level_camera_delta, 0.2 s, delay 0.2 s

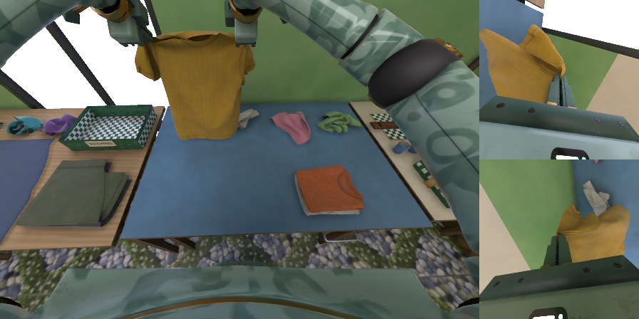R 11 162 534, -3 66 75, 2 75 -66, 2. L -251 157 527, -2 65 76, -3 -76 65, 2. Base. Head 0 54. Camera 1369, 0 81 58, 100 0 0

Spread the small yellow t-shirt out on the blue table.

R504549475498500500498 L500548476498500500498 B500500500
